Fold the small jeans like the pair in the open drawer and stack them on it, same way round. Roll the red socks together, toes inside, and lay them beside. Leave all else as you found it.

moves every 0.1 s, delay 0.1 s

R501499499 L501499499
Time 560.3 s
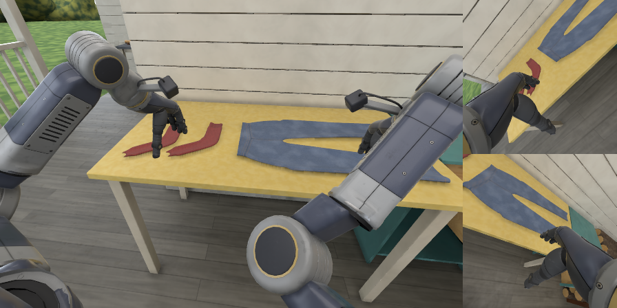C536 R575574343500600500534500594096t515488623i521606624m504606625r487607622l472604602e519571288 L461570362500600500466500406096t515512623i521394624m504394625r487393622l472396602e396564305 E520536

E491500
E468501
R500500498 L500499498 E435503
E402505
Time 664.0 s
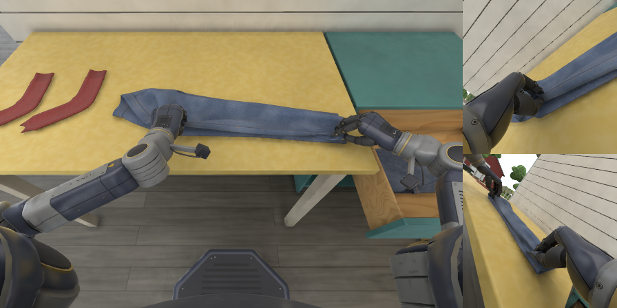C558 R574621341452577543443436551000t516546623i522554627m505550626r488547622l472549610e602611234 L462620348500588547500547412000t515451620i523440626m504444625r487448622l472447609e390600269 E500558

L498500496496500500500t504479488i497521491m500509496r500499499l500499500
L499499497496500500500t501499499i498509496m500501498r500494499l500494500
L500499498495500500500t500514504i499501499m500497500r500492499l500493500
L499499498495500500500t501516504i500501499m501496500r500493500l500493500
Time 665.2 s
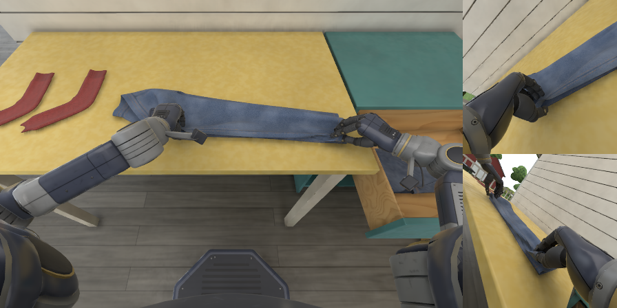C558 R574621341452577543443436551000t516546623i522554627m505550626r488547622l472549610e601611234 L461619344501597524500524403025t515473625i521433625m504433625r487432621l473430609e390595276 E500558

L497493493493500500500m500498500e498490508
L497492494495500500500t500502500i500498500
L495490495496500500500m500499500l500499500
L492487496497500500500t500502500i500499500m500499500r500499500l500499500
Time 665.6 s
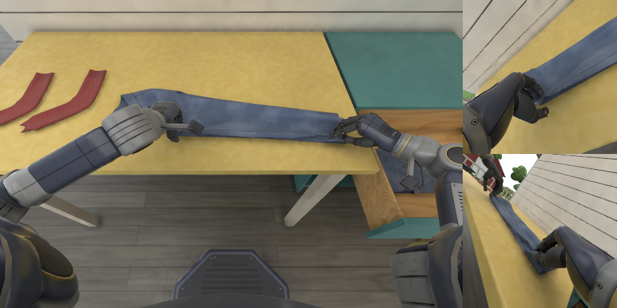C558 R574621341452577543443436551000t516546623i522554627m505550626r488547622l472549610e601611234 L460616341500599514500514401030t515476625i521430625m504431625r487430621l473428609e389591279 E500558

L490484497497500500500m500499500l500499500
L488482497496500500500t500502500i500499500m500498500r500498500l500498500
L486480499496500500500i500499500
L485478500497500500500i500498500r500498500l500498500e493484501
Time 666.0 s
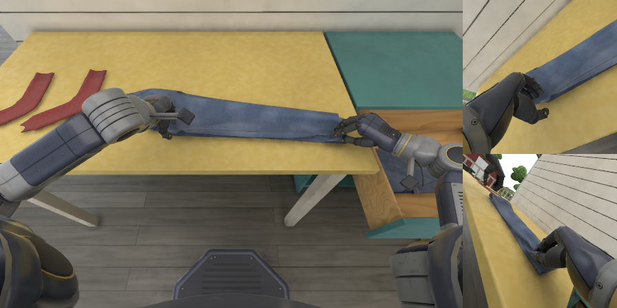C558 R574621341452577543443436551000t516546623i522554627m505550626r488547622l472549610e602611234 L456610339501600509500509400033t515477624i521430626m504429625r487429621l473427609e388588279 E500558

L484476501497500500500t500501500m500499500e493482501
L485476502497500500500
L491485501498500500500
L497495500
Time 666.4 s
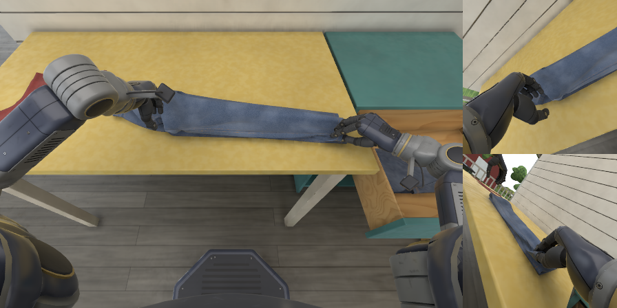C558 R574621341452577543443436551000t516546623i522554627m505550626r488547622l472549610e602611234 L449599340501600504500504400036t515478624i521428626m504428625r487427621l473425609e384581280 E500558

hold
hold
L497500499501501500500
L494500498502503500500r500501500
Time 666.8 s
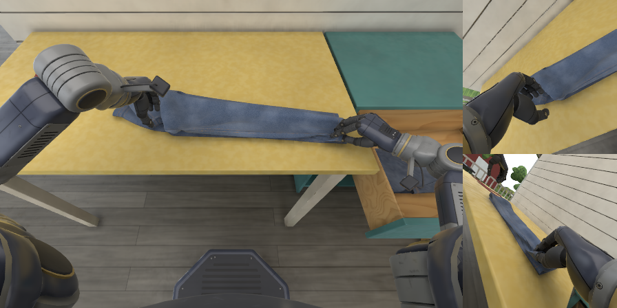C558 R574621341452577543443436551000t516546623i522554627m505550626r488547622l472549610e601611234 L449599340501600504500504400036t515478624i521428626m504428625r487427621l473425609e384581280 E500558

L492500498504505499500
L490500499505506499500i500501500m500501500l500501500
L486501499506508499500
L484502499508510498500t500499500m500500501
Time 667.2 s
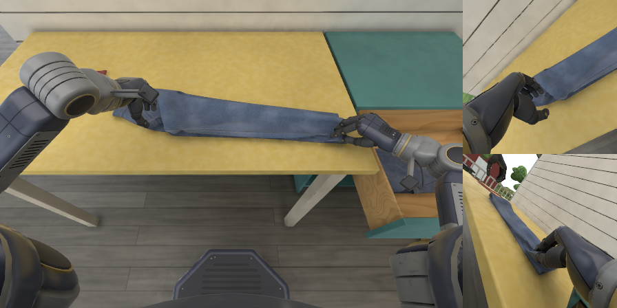C558 R574621341452577543443436551000t516546623i522554627m505550626r488547622l472549610e602611234 L446599340502600509493509401036t515478624i521428626m504428625r487428621l473425609e382584273 E500558

L482503500509512498500m500501500
L481504500510513498500i500501500r500501500l500501500e500520456
L481505501511513497500e504519456
L481505501511513497500t500499500
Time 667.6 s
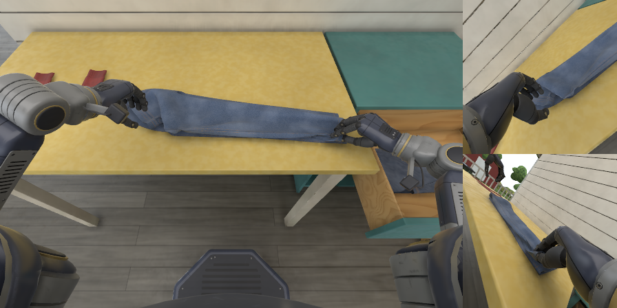C558 R574621341452577543443436551000t516546623i522554627m505550626r488547622l472549610e602611234 L439600341507598521476522405034t515478624i521429626m504429625r487428621l473426609e381592255 E500558

L482506502510514497500
L483507502510514497500
L483509503510513495500
L483511504509513494500
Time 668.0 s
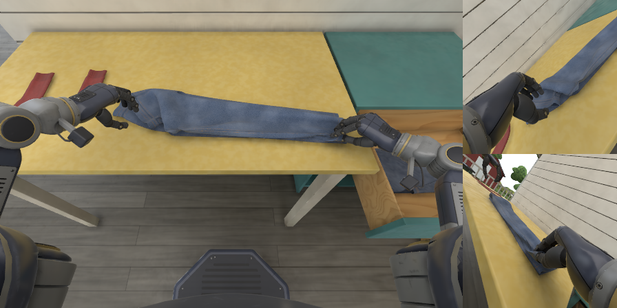C558 R574621341452577543443436551000t516546623i522554627m505550626r488547622l472549610e602611234 L430603343519592535458540419033t515477624i521429625m504429625r487429621l473427609e387602238 E500558

L484514504509514494500
L486515505509514494500
L488515506508512494500
L490515505507511495500
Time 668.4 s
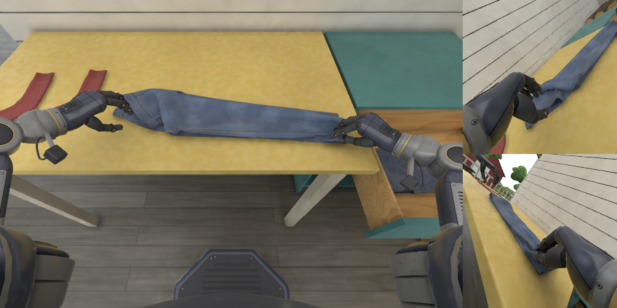C558 R574621341452577543443436551000t516546623i522554627m505550626r488547622l472549610e602611234 L424609346536584541448554434033t515477624i521429625m504429625r487429621l473427609e393609239 E500558

L492513504506509496500
L494510503505507497500e501502508
L496507502503505498500
L497505501502504499500
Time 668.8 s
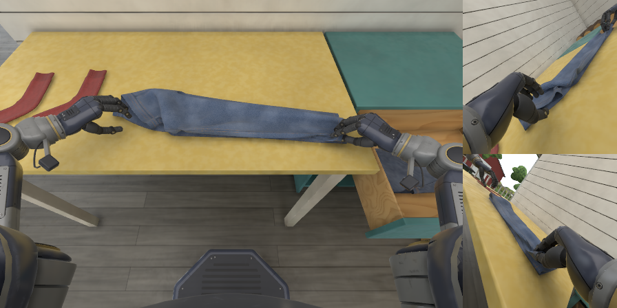C558 R574621341452577543443436551000t516546623i522554627m505550626r488547622l472549610e602611234 L422614348545578543444562445033t515477624i521429625m504429625r487429621l473427609e394611241 E500558

L498502501502502499500
L500501500
hold
hold
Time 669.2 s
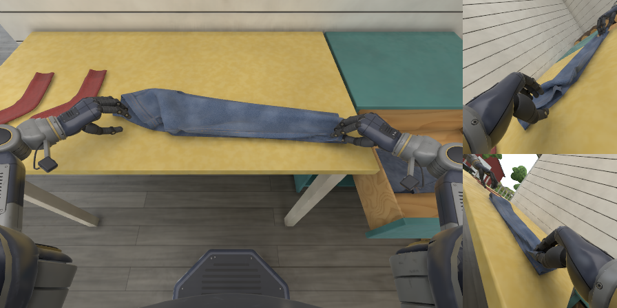C558 R574621341452577543443436551000t516546623i522554627m505550626r488547622l472549610e602611234 L421616348548576543443564449033t515477624i521429625m504429625r487429621l473427609e395611243 E500558

L502500499t500499500i500501500r500501500l500501500
L505501499
L508502499t501494499i500503499m500501500l500501500
L511502499501500499500t500498500i500502500m500503500r500502500l500502500
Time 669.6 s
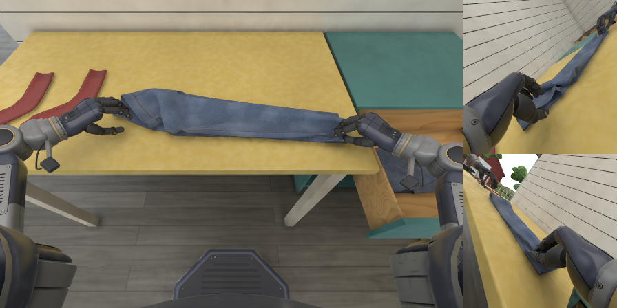C558 R574621341452577543443436551000t516546623i522554627m505550626r488547622l472549610e602611234 L422616348548577543443564449031t515476624i521430625m504429625r487430621l473427609e396612243 E500558

L513502499502500498500t500494499i500504500m500502500
L514503500502500498500t499500500i500501500m500503500r500502500l500502500
L516504502502500498500t500493498i500503499l500502500
L517504503t500501500i499500500m500502500r500502500l500502500
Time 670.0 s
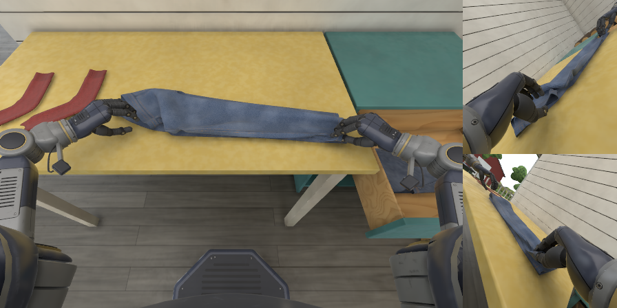C558 R574621341452577543443436551000t516546623i522554627m505550626r488547622l472549610e602611234 L427617349549575545445567450024t515472624i521434625m504432625r487431621l473429609e399615242 E500558

L515503504501500499500t501497500i500502500e504503503
L513502505501500498500t501491498i500506499m500502499e502501504
L511501507501500499500t502484495i500509497m500504498
L510501508t499505501i500497500m500500501
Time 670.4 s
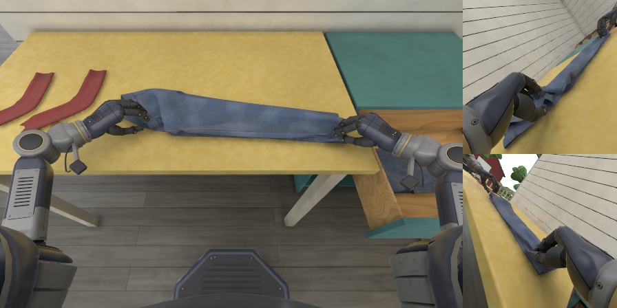C558 R574621341452577543443436551000t516546623i522554627m505550626r488547622l472549610e602611234 L434619351551573546446569451017t516467623i521436625m504434625r487433621l473431609e401617243 E500558

L509500507t499511503i500494502m500498501
L507500506
L505499504m500499500
L504499503
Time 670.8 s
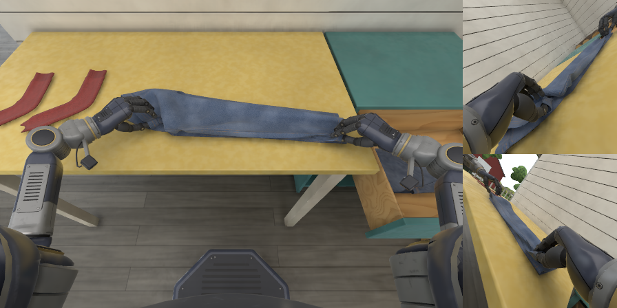C558 R574621341452577543443436551000t516546623i522554627m505550626r488547622l472549610e602611234 L438619355551573546446569451023t515472624i521434626m504434625r487433621l473431609e401617247 E500558

L504499502
L502500501
hold
hold
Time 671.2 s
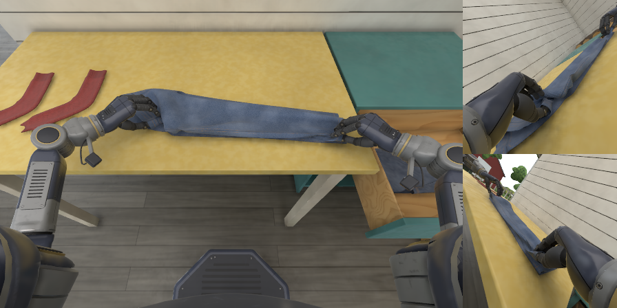C558 R574621341452577543443436551000t516546623i522554627m505550626r488547622l472549610e602611234 L440619356551573546446569451024t515472624i521434626m504433625r487433621l473431609e401617247 E500558

L500499499
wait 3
Lt500497500i500502500r500506500l500506500
Lt501489497i500506498m500503499
L500500499t500498500i500502500m500501500l500505500
Lt501487496i500507498m500504499r500502500l500503500
Lt499502502i500500501m500502501r500499500l500499500
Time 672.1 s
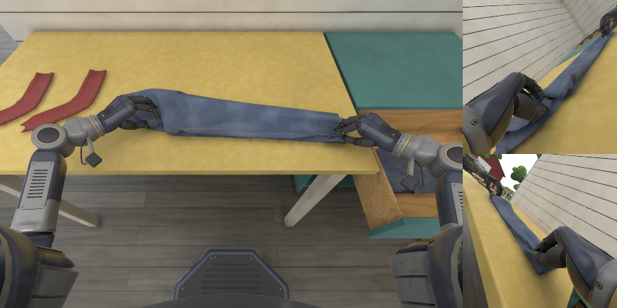C558 R574621341452577543443436551000t516546623i522554627m505550626r488547622l472549610e602611234 L440619356551573546446569452015t516466623i521438625m504435625r487439621l473437609e401617247 E500558

L499500499t500494498i500504499m500502499r500502500l500501500
Lt502483493i499510497m500506498r500503500l500503500
Lt500504501i500499500m500501500r500499500l500499500
Lt499507503i500498501m500501501r501500500l500500499
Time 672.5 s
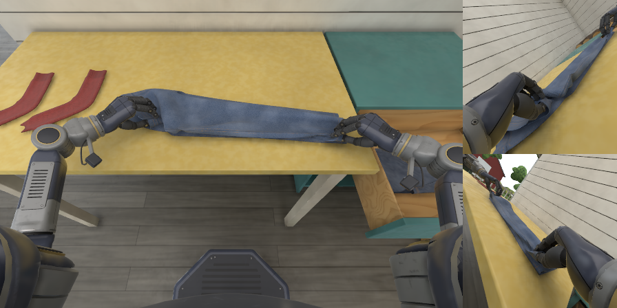C558 R574621341452577543443436551000t516546623i522554627m505550626r488547622l472549610e602611234 L439620356551573546446569452002t516458621i521443624m504439624r487441621l473438609e401617247 E500558

Lt500502501i500501500m500499501r500502500l500502500
Lt502481492i500510496m500504498r500504500l500504500
L500500498t504468484i499517493m500508496r500504500l500504500
Lt504471484i499516493m500508496l500502500
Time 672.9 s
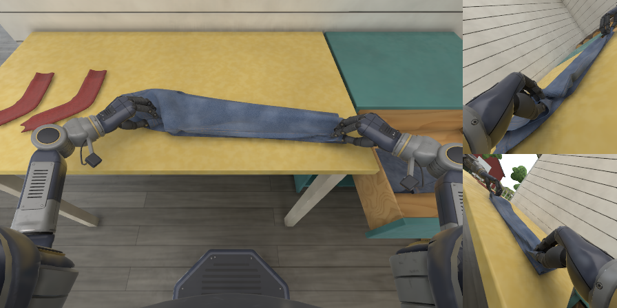C558 R574621341452577543443436551000t516546623i522554627m505550626r488547622l472549610e602611234 L439620356551573546446569452001t516458622i521444624m504440624r487442621l473440609e401617247 E500558

Lt505471483i499518492m501506497
Lt505471482i500520491m501507497l500501500
L499500499t506471482r500501500
Li501521491m500508497l500502500
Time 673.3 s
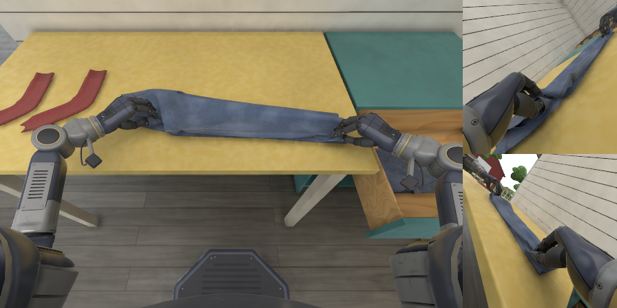C558 R574621341452577543443436551000t516546623i522554627m505550626r488547622l472549610e602611234 L439620355551573546446569452000t514453620i518443624m504443623r488445621l473443609e401617247 E500558

Li501521491r500501500
Lt505472482i500522490m501509497r500501500
Li496522490r500502500l500502500
Lt503471481i496523490
